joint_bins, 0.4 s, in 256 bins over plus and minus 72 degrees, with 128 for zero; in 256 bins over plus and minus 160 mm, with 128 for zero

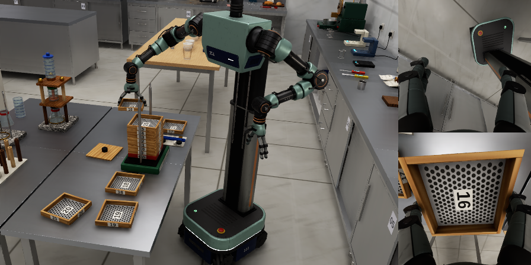R joints -28 66 80 71 -58 30, 286 -609 134, 0 0 -100, 75 -66 0, 126, tips 0 -84 140, 12 81 142, -12 81 142. L joints -59 23 137 12 -77 92, 123 280 163, 0 0 -100, -27 -96 0, 126, tips 0 75 145, 12 -74 147, -12 -74 147. Torso joints 846. Base. Camera 1456 1322 1085, -60 -66 -45, -75 65 4

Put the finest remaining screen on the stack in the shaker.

146 133 137 126 107 142 255 128 128 128 128 128 128 128 128 128 128 128 128 128 128 128 255 128 128 128 128 128 128 128 128 128 128 128 128 128
